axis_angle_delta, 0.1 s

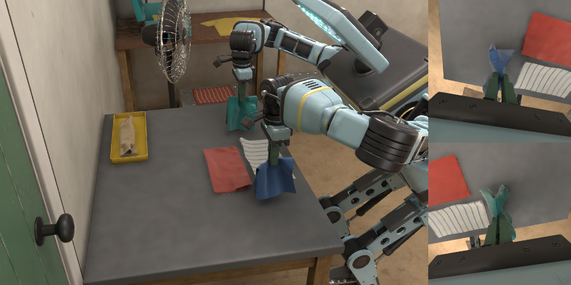R 479 -236 910, -1 0 -100, 0 -100 0, 3. L 483 163 910, 0 1 -100, 1 -100 -1, 9. Base. Camera 789 1066 1554, -13 -84 -53, -99 17 -2

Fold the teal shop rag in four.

right gripper: 0.4
left gripper: 0.7
base: 0.0 0.0 0.0
